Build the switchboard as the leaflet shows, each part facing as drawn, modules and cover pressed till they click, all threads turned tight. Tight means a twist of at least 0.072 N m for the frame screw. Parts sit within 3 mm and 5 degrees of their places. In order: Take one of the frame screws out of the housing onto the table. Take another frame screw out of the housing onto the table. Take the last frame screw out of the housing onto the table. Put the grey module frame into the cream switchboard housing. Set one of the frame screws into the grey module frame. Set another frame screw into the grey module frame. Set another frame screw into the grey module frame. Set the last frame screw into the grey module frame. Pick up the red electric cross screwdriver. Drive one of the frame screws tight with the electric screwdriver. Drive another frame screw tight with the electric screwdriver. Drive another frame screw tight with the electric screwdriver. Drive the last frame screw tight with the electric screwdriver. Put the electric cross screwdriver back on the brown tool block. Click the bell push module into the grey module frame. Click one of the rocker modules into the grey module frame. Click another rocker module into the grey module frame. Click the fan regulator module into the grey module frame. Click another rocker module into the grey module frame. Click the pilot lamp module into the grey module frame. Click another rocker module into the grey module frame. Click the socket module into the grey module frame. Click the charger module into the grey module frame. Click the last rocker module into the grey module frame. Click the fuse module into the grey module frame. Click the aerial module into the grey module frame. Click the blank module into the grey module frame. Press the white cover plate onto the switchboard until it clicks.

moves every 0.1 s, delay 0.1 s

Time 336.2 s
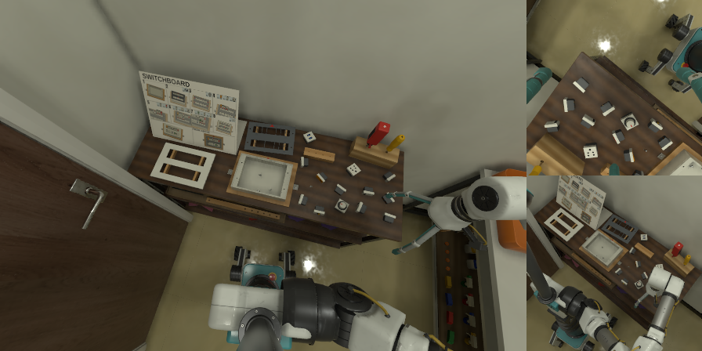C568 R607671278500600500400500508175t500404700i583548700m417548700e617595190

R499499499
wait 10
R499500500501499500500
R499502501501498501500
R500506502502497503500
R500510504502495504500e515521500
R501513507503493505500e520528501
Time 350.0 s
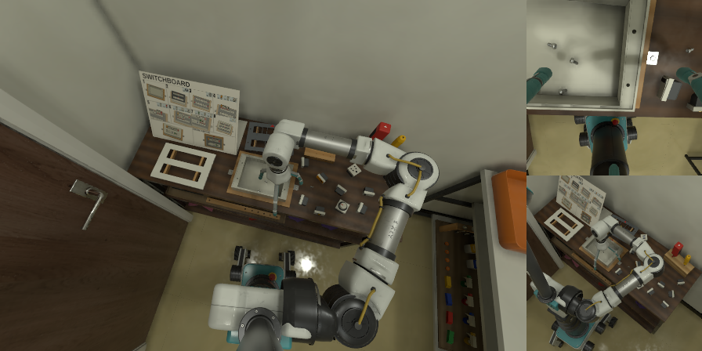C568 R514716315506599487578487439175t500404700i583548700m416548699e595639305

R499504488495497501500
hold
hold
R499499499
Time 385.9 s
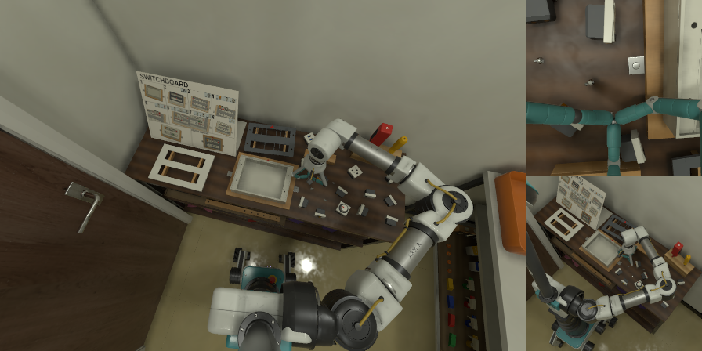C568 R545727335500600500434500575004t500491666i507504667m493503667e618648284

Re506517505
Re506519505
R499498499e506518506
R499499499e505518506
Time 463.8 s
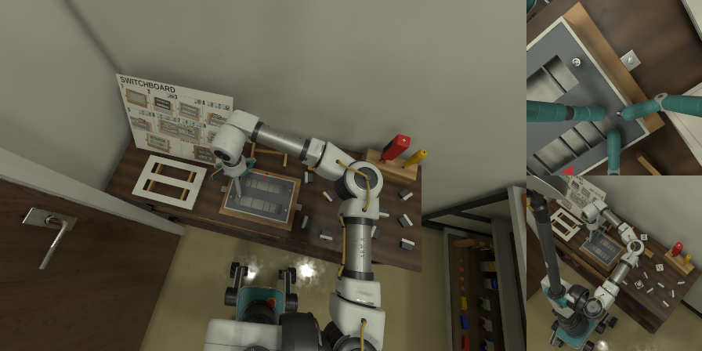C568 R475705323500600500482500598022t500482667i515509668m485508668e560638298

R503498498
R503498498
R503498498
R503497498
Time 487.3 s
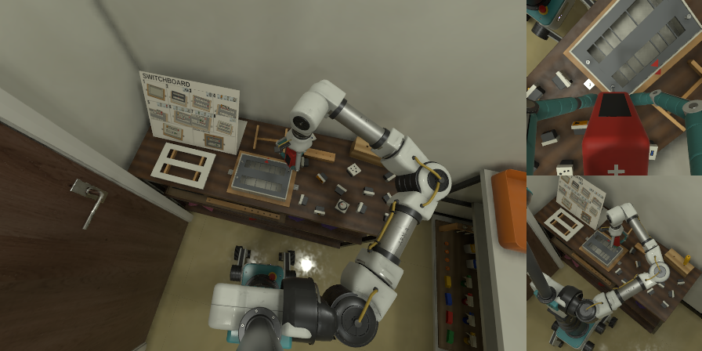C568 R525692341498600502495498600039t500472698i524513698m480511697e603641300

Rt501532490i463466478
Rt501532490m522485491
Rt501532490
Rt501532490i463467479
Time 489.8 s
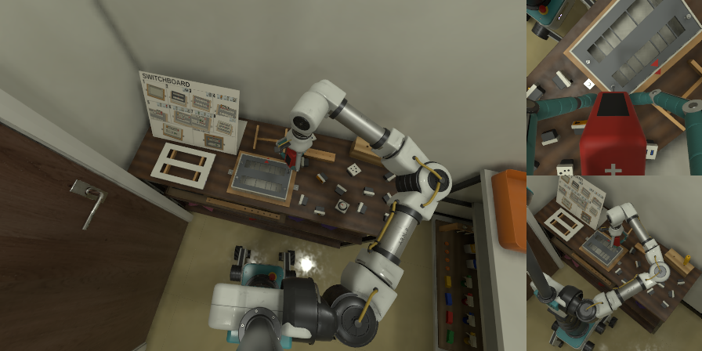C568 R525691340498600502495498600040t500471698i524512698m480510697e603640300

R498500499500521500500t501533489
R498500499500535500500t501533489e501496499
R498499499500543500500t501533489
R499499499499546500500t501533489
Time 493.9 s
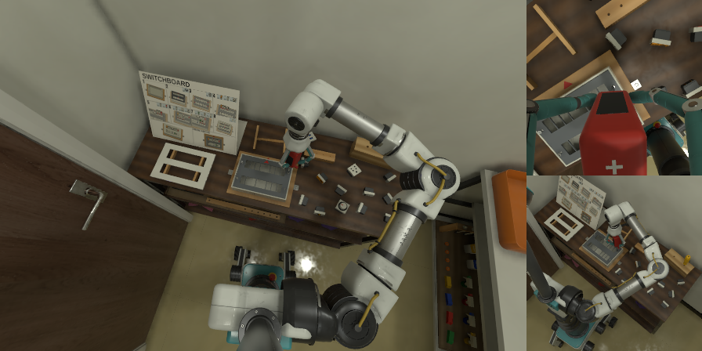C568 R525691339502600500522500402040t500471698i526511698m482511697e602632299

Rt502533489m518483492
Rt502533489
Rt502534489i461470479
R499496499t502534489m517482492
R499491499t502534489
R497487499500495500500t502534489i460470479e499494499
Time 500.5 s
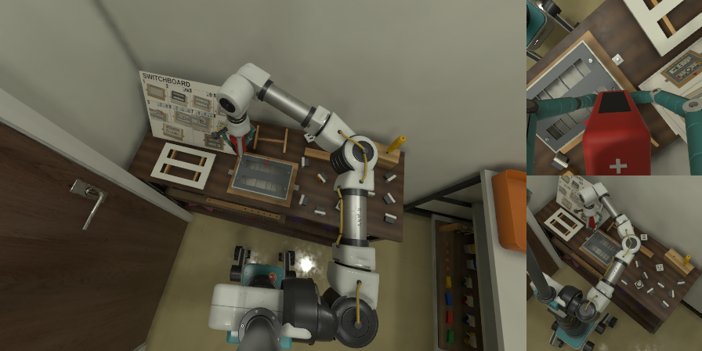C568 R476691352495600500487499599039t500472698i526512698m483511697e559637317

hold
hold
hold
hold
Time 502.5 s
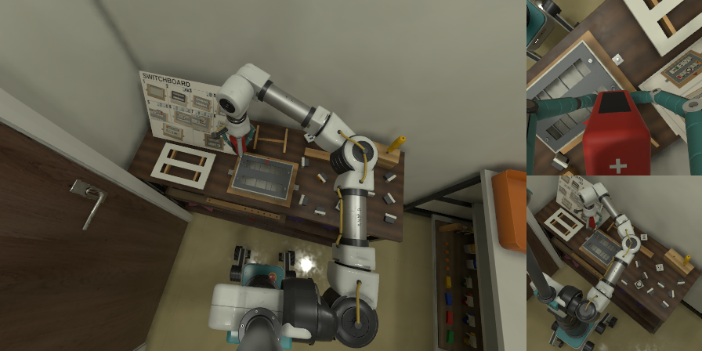C568 R476691352495600500487499599039t500472698i526512698m483511697e559637317

hold
hold
hold
hold
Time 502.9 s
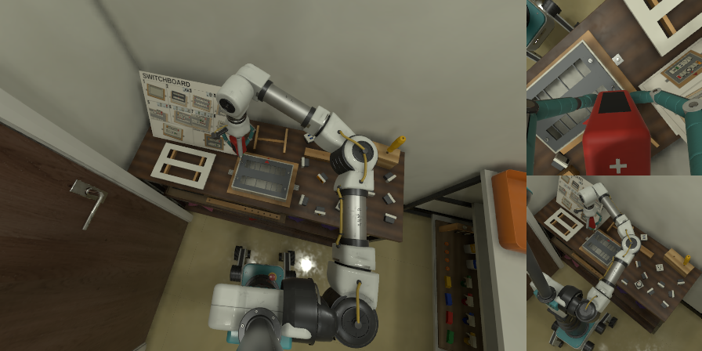C568 R476691352495600500487499599039t500472698i526512698m483511697e559637317

R499503499
hold
hold
Rm528479487
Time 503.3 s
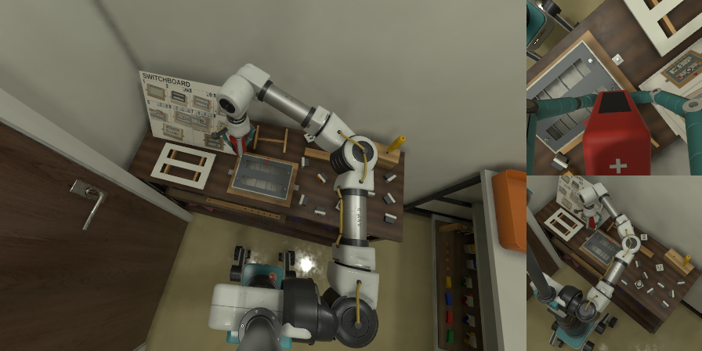C568 R476691352495600500487499599039t500472698i526512698m483511697e559637317

hold
hold
hold
hold
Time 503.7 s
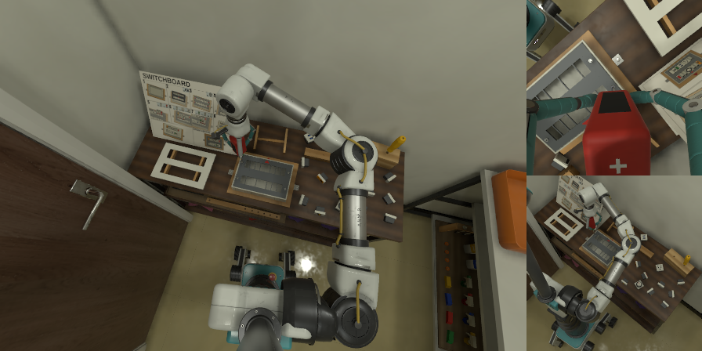C568 R476691352495600500487499599039t500472698i526512698m483511697e559637317

hold
Ri459471478
hold
hold
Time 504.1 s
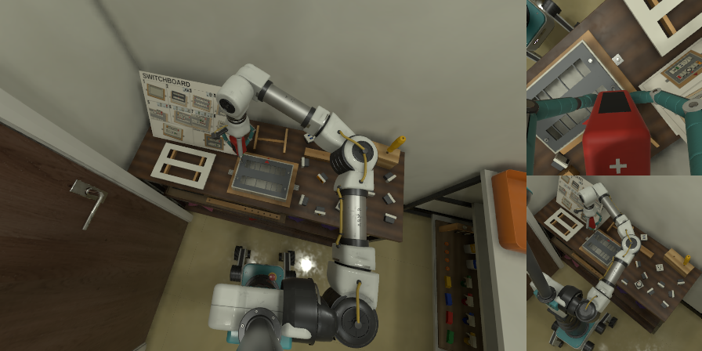C568 R476691352495600500487499599039t500472698i526512698m483511697e559637317

hold
hold
hold
hold
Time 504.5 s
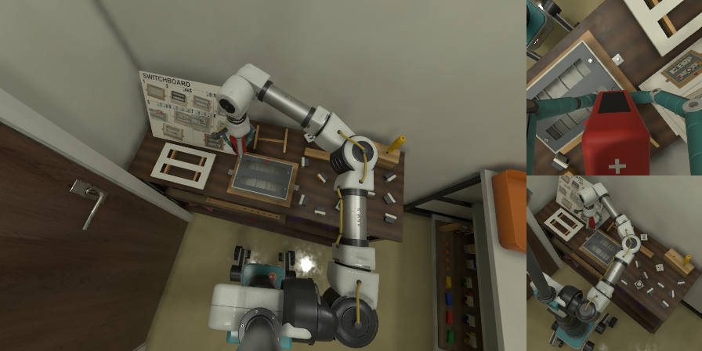C568 R476691352496600500487499599039t500472698i526512698m483511697e559637317

hold
hold
R499500499
R499497499
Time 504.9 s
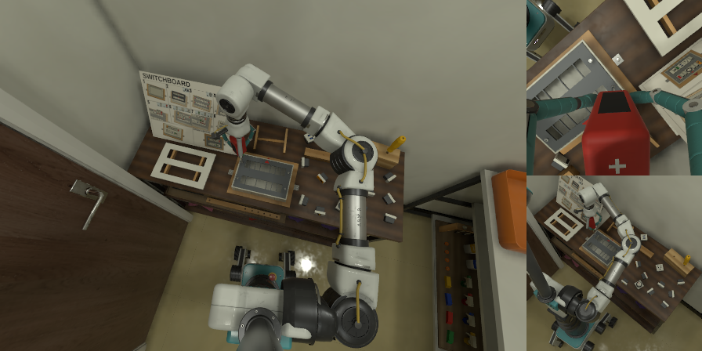C568 R476691352496600500487499599039t500472698i526512698m483511697e559637317

hold
R499497499
hold
hold
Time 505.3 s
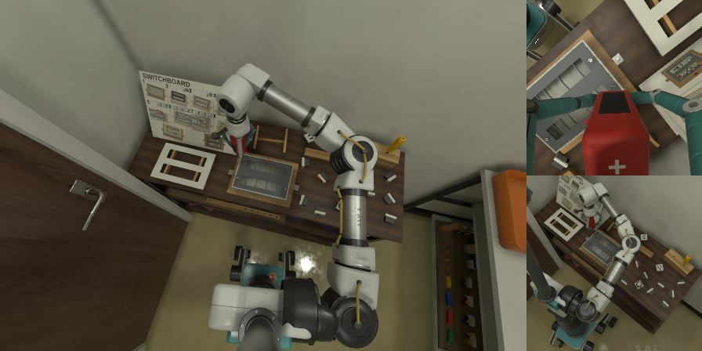C568 R476691352496600500487499599039t500472698i526512698m482511697e559637316

hold
R499497499
hold
Ri460470478m528480487
hold
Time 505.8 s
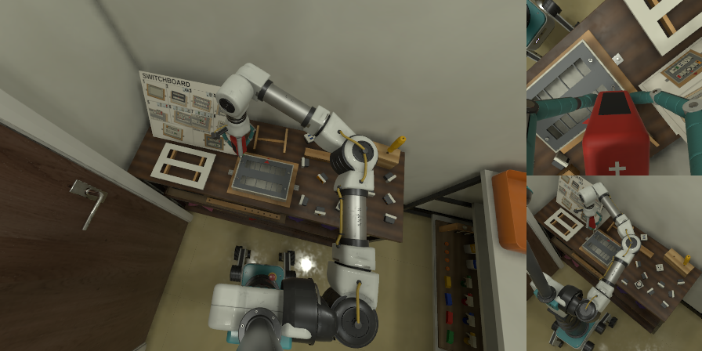C568 R476691352496600500487499599039t500472698i525512698m482511697e559637316

hold
R499500499
R499501498500503500500
R499501498500520499500
R499500497500540499500
R498500497500555498500
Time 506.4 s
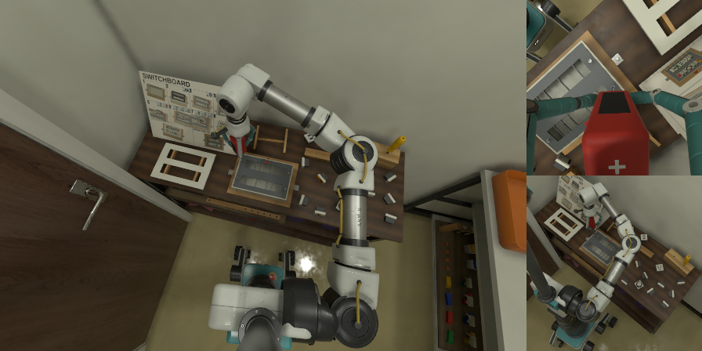C568 R476691352496600500493499600039t500472698i526512698m482511697e559637316

R497499497500558499500
R498499497500542499500
hold
R499499498500508500500
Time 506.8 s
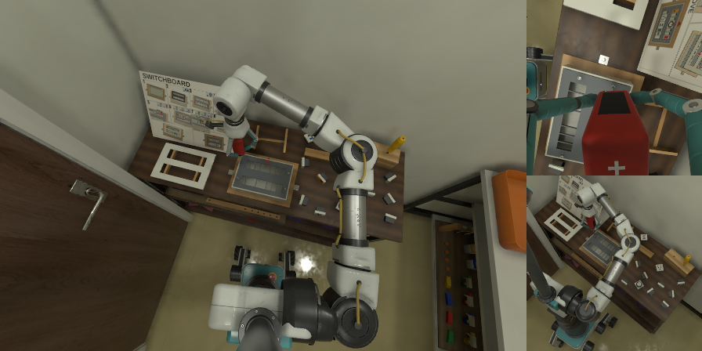C568 R476692351498600502551499586039t500472698i525512698m482511697e558635316

Rt500532490i460469478m528481487
hold
hold
R499499499500520500500t500533489i460469478
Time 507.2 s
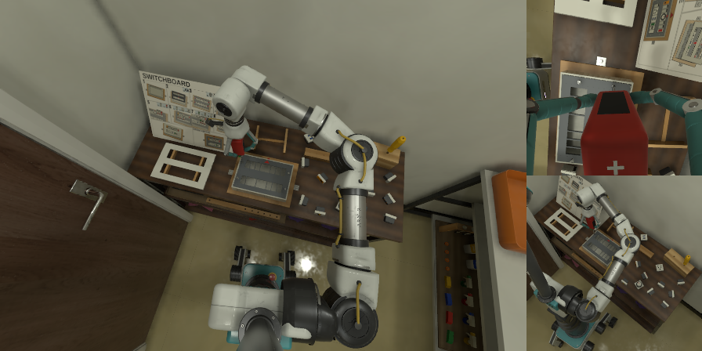C568 R476692351498600502557499582039t500471698i526512698m482511697e558635316

R498499499500540500500
R498499498500556499500
R498499498500558499500
R498499498500542500500
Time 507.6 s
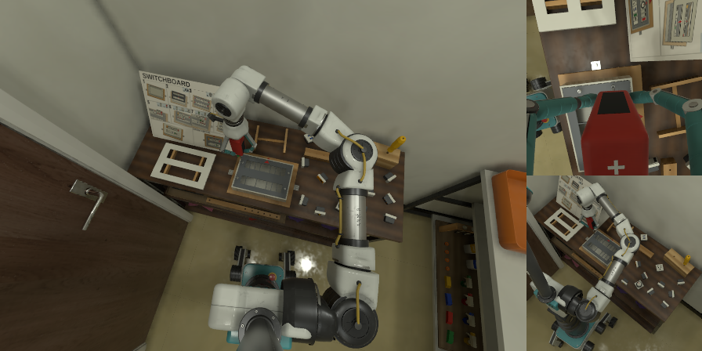C568 R476692351499600503577499564039t500471698i526512698m482511697e557635316

hold
hold
R499499499500502500500
hold
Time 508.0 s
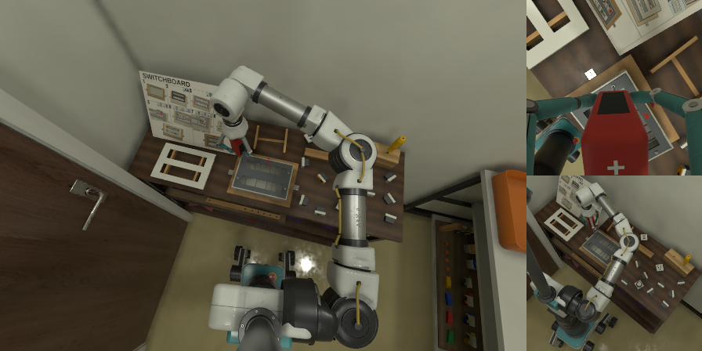C568 R476692351500600503597499524039t500471698i526512698m483511697e557634316

hold
hold
R498499499500520500500
R498499499500541500500
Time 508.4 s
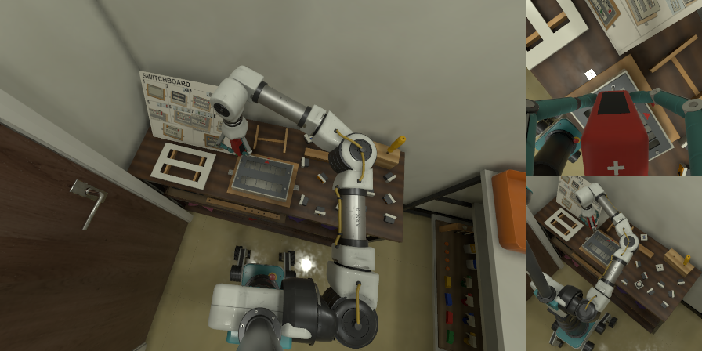C568 R476692351500600502597499523039t500471698i526512698m483511697e557634316

R497499499500557499500
R497499499500558499500i460469478m527481488
R498499499501542499500
R499499499501523500500
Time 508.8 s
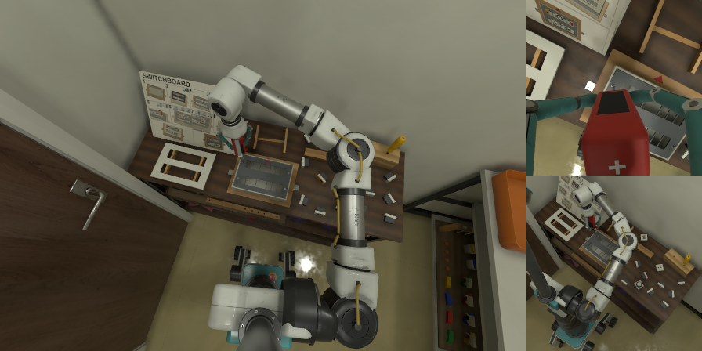C568 R475692351502600501593499463039t500471698i527510698m484512697e555633316

Ri459471478m524479488
hold
Ri457473478m522478488
hold
R499496500t501533489i456474478m521477488
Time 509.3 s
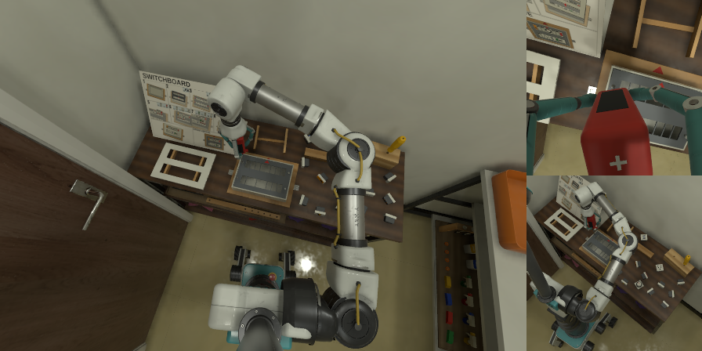C568 R475692351502600502588499452039t500471698i529509698m486512697e555633316

R499491499
R499486498500492500500t501533489i455474477
R498482494500477500500
R497480490499460500500t500534488i455480481m531479483
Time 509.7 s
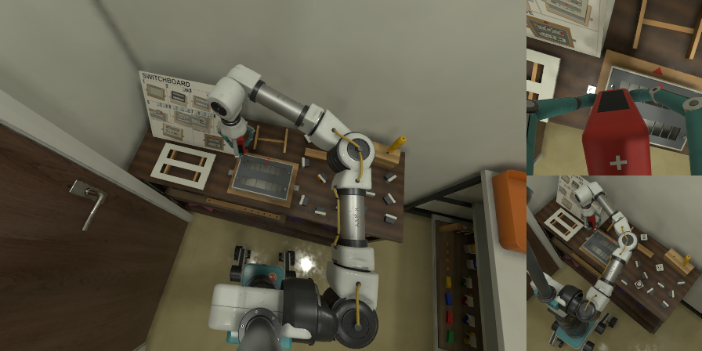C569 R475690350502600501590499457039t500471698i527511698m483510697e555632315

R497488486499447500500i460478483m536482482
R496494485498440500500i463475484m538483482
R496496484499437501500t500532489i463472483m538481482
R495496482499435501500
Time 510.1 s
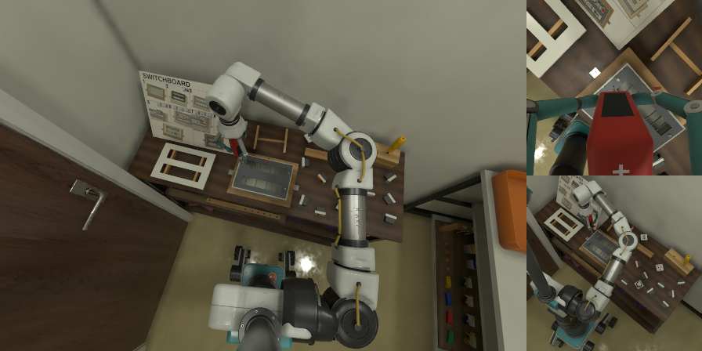C568 R474686347501600501599499516039t500473697i526514698m483513697e555631315

R495497481499434502500t500530490i458473480m534478482
R496498481499434502500
R496499482500435502500
R496500482500435502500t500531490m532478483e504502500
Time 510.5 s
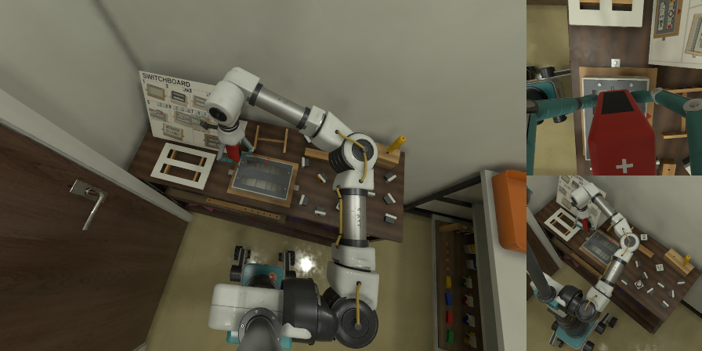C568 R473686341498600500560501580039t500473697i527513699m485513697e557633316

R496501483501435502500e504495499
R496503485501439502500e505497499
R497505488501446502500e504503500
R498506492500460501500
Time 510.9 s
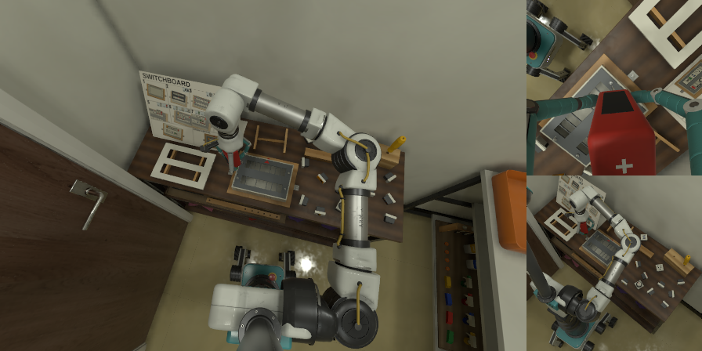C568 R472687336497600499491501600039t500473697i527513699m485513697e559633316

R498504496500476501500
hold
hold
hold
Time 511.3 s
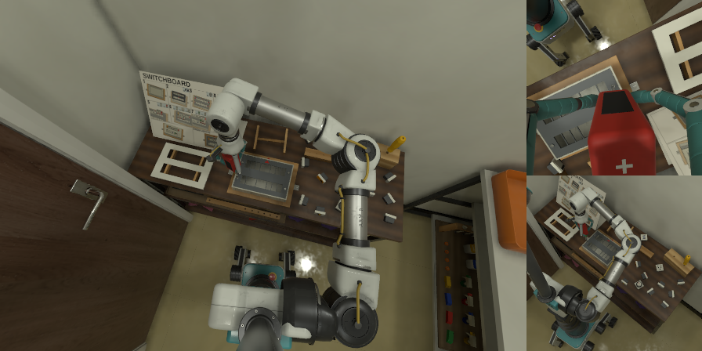C568 R472689335496600498463500593039t500473697i527513699m485513697e559635316

hold
R499498497502500500500i457473480
R500498496504500501500
R500498496
hold
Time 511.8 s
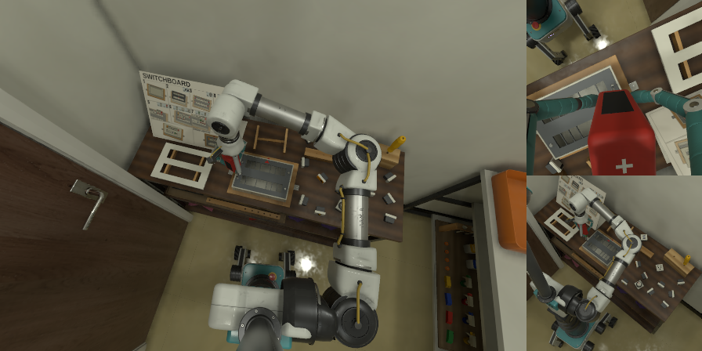C568 R472689334495600500463498593039t500473697i527513699m485513697e560635316

hold
hold
R499499499
R499500499
R499502500i458472479
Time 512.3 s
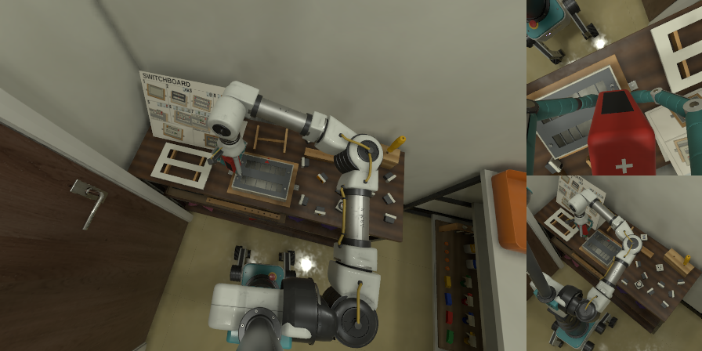C568 R472689334495600501463497593039t500473697i527513699m485513697e561635316

R499502499
R499502499
hold
hold
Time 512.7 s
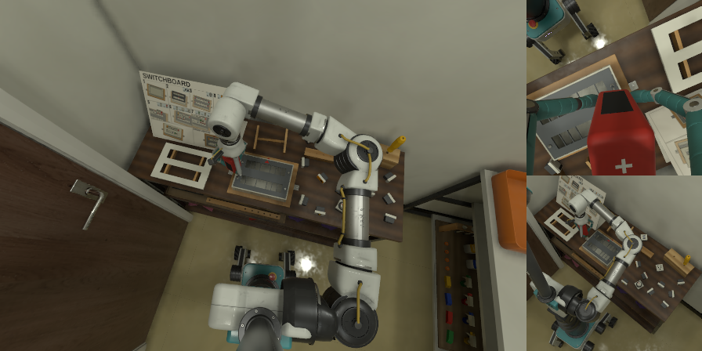C568 R472690334495600501463497593039t500473697i527512699m485513697e561635316

hold
R499502499
R499504499
R499504499
hold
R499504500i457473479m530478484
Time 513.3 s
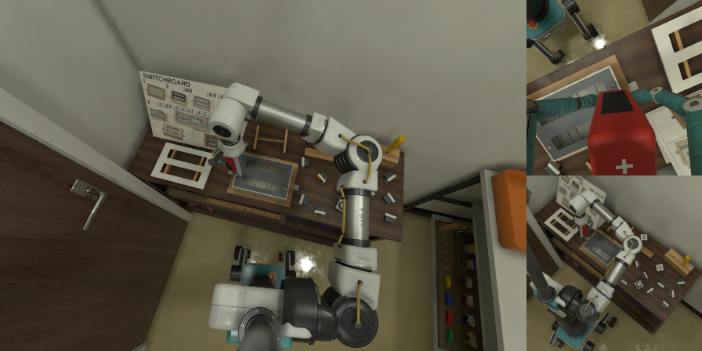C568 R472691334495600501463497593039t500473697i528512699m485513696e561636316

hold
hold
hold
hold
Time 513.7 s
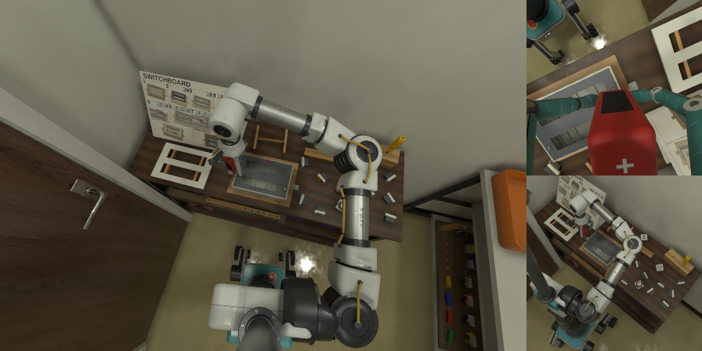C568 R472691335494600501463497593039t500473697i528512699m485513696e561636317

hold
hold
hold
hold
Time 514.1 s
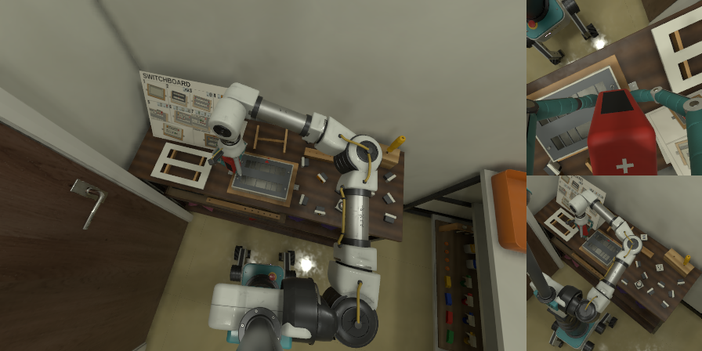C568 R472691335494600501463497593039t500473697i528512699m485513696e561636317

hold
hold
hold
Rt500530491i456473479m529477485
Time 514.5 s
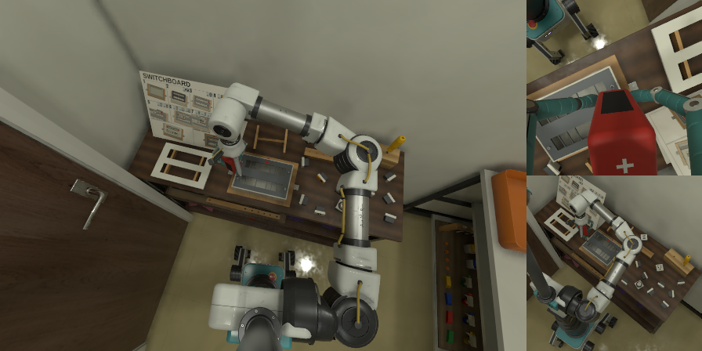C568 R472691335494600501463497593039t500473697i528512699m485513696e561636316

R499504499
hold
hold
hold
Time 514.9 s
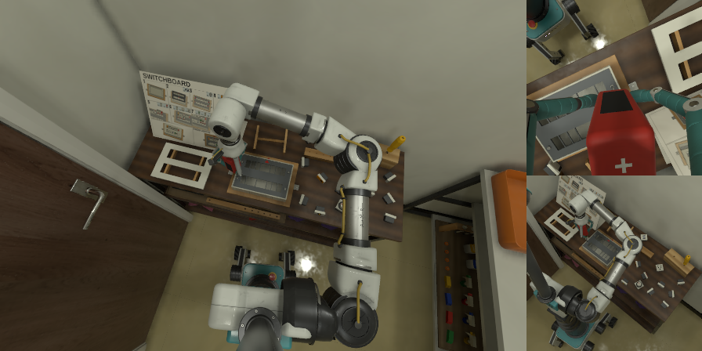C568 R472691335494600501463497593039t500472697i528512699m485512696e561636317

hold
hold
hold
hold
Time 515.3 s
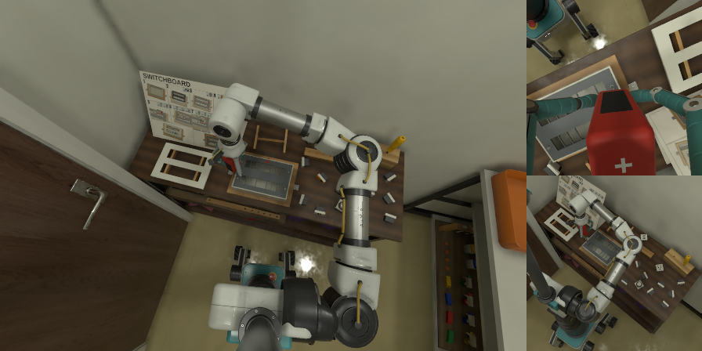C568 R472691335495600501463497593039t500472697i528512699m485512696e561636317

hold
hold
hold
hold
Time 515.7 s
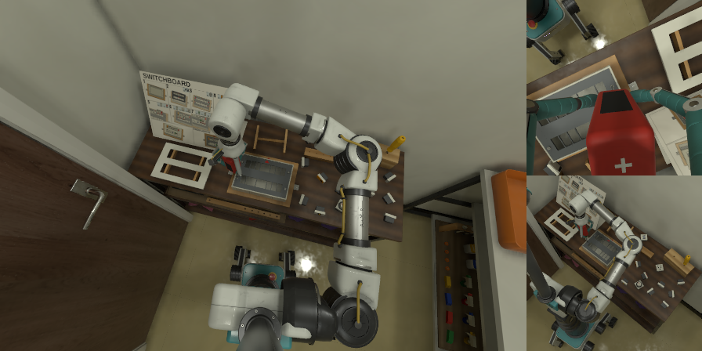C568 R472691335495600501463497593039t500472697i528512699m485512696e561636317

hold
hold
R499504499
hold
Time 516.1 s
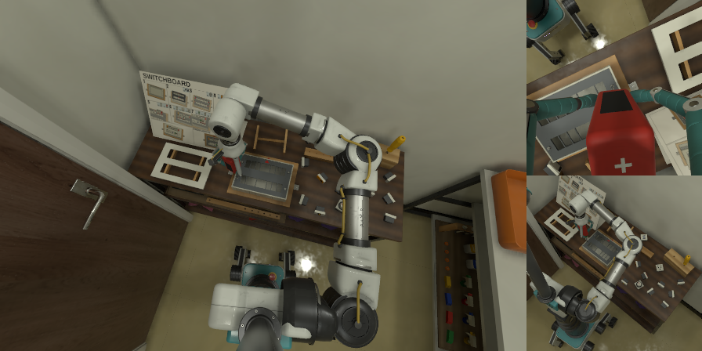C568 R472691335495600501463497593039t500472697i528512699m485512696e561636317

hold
hold
hold
hold
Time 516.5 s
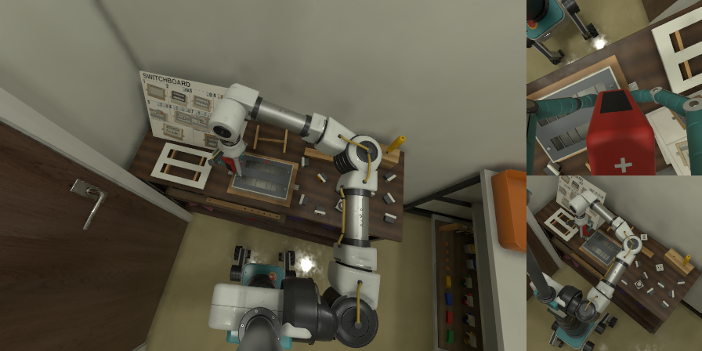C568 R472691335495600501463497593039t500472697i528512699m485512696e561636317

hold
hold
hold
hold
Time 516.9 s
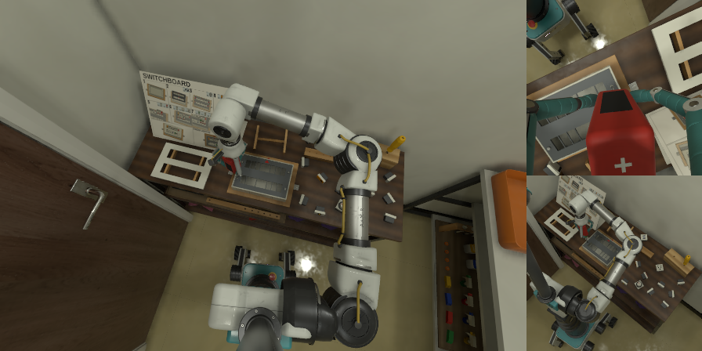C568 R472692334495600501463497593039t500472697i528512699m485512696e561636317

hold
hold
hold
Ri456473478m528478486
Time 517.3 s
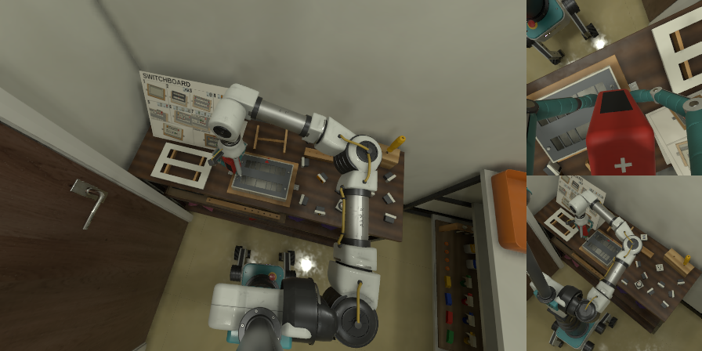C568 R472692334495600501463497593039t500472697i528512699m485512696e561636317

hold
hold
hold
hold
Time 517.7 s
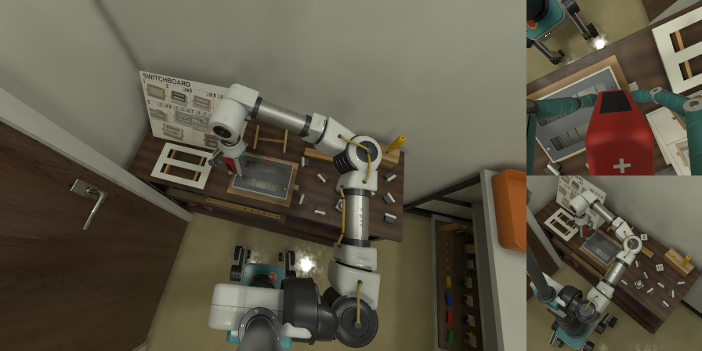C568 R472692334495600501463497593039t500472698i527512698m484512696e561636317

hold
hold
hold
hold
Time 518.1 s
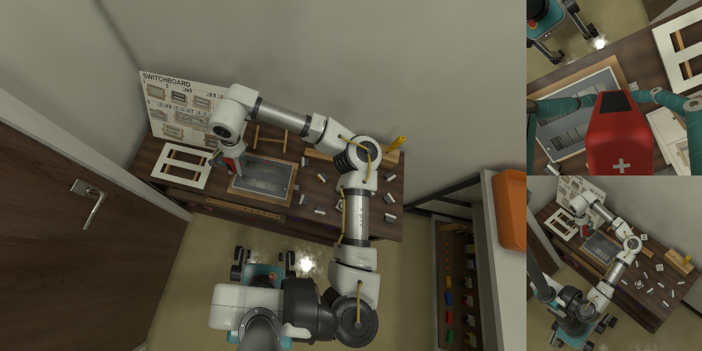C568 R472692334495600501463497593039t500472698i527512698m484512696e561636316

hold
hold
hold
Rt500532490i457472478m529479486
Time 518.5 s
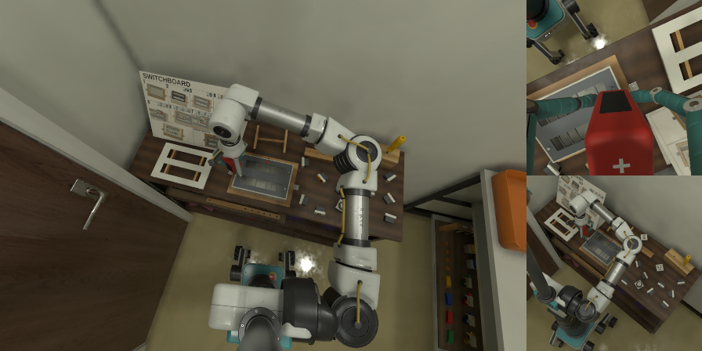C568 R472692334495600501463497593039t500472698i527512698m484512696e561636316

hold
hold
hold
hold
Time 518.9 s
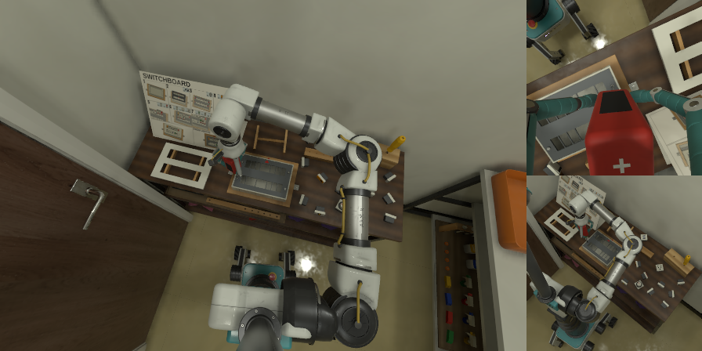C568 R472692334495600501463497593039t500472698i527511698m485512697e561636316

hold
hold
hold
hold
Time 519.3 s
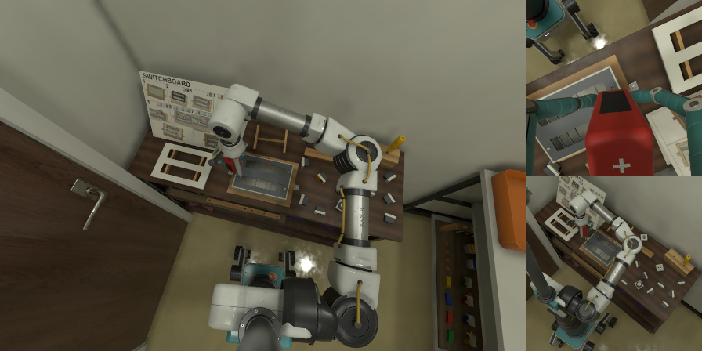C568 R472692334495600501463497593039t500472698i527511698m485512697e561636316

R499499500
R499497500
hold
hold
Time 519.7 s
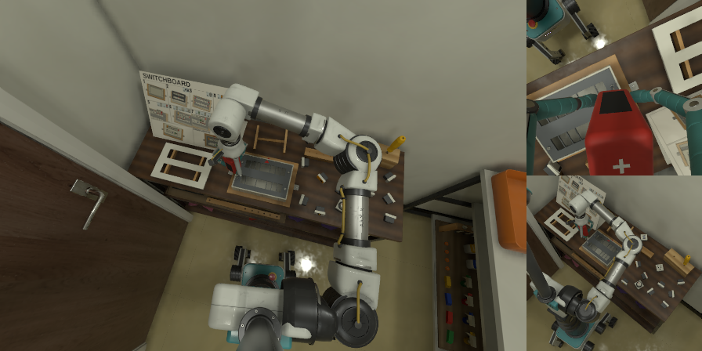C568 R472692334495600501463497593039t500472698i527512698m484512697e561636316

hold
R499497498
Ri458471478m529480486
hold
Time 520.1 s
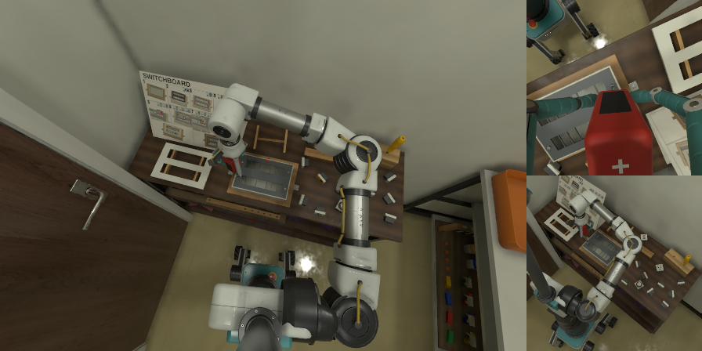C568 R472691334495600501463497593039t500472698i527512698m484512697e561636316

hold
R499499499
R499500499500503500500
R499501499499519500500
R499500498499536499500
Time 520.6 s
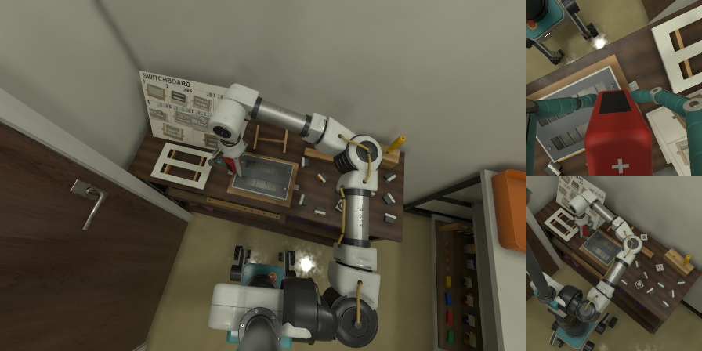C568 R472691334495600501465497594039t500472698i527512698m484512697e561636316

R498499498499550499500
R498498498499552500500
R498498498500538500500
hold
